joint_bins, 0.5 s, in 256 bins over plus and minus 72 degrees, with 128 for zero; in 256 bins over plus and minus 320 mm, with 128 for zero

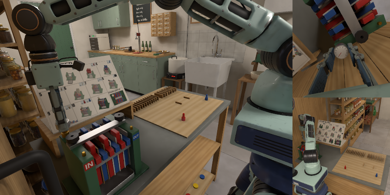R joints -30 55 27 57 -23 73 163, 507 440 245, 0 0 -100, -94 33 0, 38. Torso joints 445. Base. Camera 23 571 486, 63 -67 -38, -74 -67 -4

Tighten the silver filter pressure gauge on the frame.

128 128 128 128 128 128 131 93 128 128 128 128
